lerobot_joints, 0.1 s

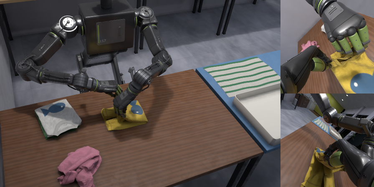R joints 58 53 -65 112 111 -47 -46, 405 -69 114, 3 38 -92, 7 92 38, 0, tips 16 42 123, 21 57 125, 5 57 125, -13 52 122, -28 54 110. L joints 69 1 -52 64 73 -86 -39, 525 -72 114, 0 10 -99, 0 99 10, 0, tips 15 -37 126, 21 -52 126, 4 -52 126, -12 -47 122, -28 -49 110. Torso joints 335. Base. Camera 1447 -396 1138, -67 30 -68, 36 93 6
{"right_j1.pos": 58.2, "right_j2.pos": 53.4, "right_j3.pos": -64.8, "right_j4.pos": 112.2, "right_j5.pos": 110.7, "right_j6.pos": -47.5, "right_j7.pos": -45.9, "right_grip.pos": 0, "right_thumb_x.pos": 16.0, "right_thumb_y.pos": 41.7, "right_thumb_z.pos": 123.2, "right_index_x.pos": 21.1, "right_index_y.pos": 57.2, "right_index_z.pos": 125.2, "right_middle_x.pos": 4.5, "right_middle_y.pos": 56.8, "right_middle_z.pos": 125.2, "right_ring_x.pos": -12.9, "right_ring_y.pos": 51.5, "right_ring_z.pos": 122.0, "right_little_x.pos": -27.8, "right_little_y.pos": 53.9, "right_little_z.pos": 109.6, "left_j1.pos": 68.8, "left_j2.pos": 1.4, "left_j3.pos": -52.3, "left_j4.pos": 64.0, "left_j5.pos": 72.6, "left_j6.pos": -86.2, "left_j7.pos": -38.9, "left_grip.pos": 0, "left_thumb_x.pos": 15.2, "left_thumb_y.pos": -37.3, "left_thumb_z.pos": 126.2, "left_index_x.pos": 21.5, "left_index_y.pos": -52.0, "left_index_z.pos": 126.1, "left_middle_x.pos": 4.1, "left_middle_y.pos": -52.2, "left_middle_z.pos": 126.2, "left_ring_x.pos": -12.3, "left_ring_y.pos": -47.4, "left_ring_z.pos": 121.7, "left_little_x.pos": -27.7, "left_little_y.pos": -49.0, "left_little_z.pos": 109.6, "t1.pos": 335.4, "forward.pos": 0.0, "left.pos": 0.0, "turn_left.pos": 0.0}

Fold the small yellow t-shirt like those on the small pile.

{"right_j1.pos": 53.9, "right_j2.pos": 55.4, "right_j3.pos": -63.4, "right_j4.pos": 110.5, "right_j5.pos": 113.7, "right_j6.pos": -47.4, "right_j7.pos": -52.8, "right_grip.pos": 0, "right_thumb_x.pos": 15.7, "right_thumb_y.pos": 48.1, "right_thumb_z.pos": 120.8, "right_index_x.pos": 20.6, "right_index_y.pos": 52.0, "right_index_z.pos": 123.5, "right_middle_x.pos": 3.8, "right_middle_y.pos": 54.5, "right_middle_z.pos": 124.0, "right_ring_x.pos": -12.9, "right_ring_y.pos": 51.4, "right_ring_z.pos": 122.0, "right_little_x.pos": -27.7, "right_little_y.pos": 54.3, "right_little_z.pos": 109.6, "left_j1.pos": 68.2, "left_j2.pos": -1.6, "left_j3.pos": -53.7, "left_j4.pos": 59.9, "left_j5.pos": 71.2, "left_j6.pos": -83.9, "left_j7.pos": -40.0, "left_grip.pos": 0, "left_thumb_x.pos": 16.3, "left_thumb_y.pos": -56.1, "left_thumb_z.pos": 120.1, "left_index_x.pos": 20.1, "left_index_y.pos": -41.0, "left_index_z.pos": 122.5, "left_middle_x.pos": 4.4, "left_middle_y.pos": -47.4, "left_middle_z.pos": 123.8, "left_ring_x.pos": -12.3, "left_ring_y.pos": -47.8, "left_ring_z.pos": 121.7, "left_little_x.pos": -27.6, "left_little_y.pos": -49.0, "left_little_z.pos": 109.6, "t1.pos": 335.3, "forward.pos": 0.0, "left.pos": 0.2, "turn_left.pos": 0.0}
